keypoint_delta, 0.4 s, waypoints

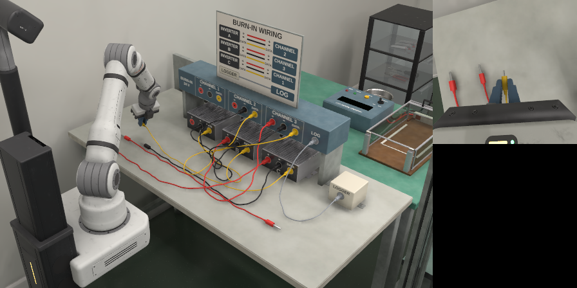R -327 1097 1941, -25 90 35, 83 0 56, 11. Camera 1173, 0 53 85, 100 1 0

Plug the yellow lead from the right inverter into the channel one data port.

R554445471548501531536501502
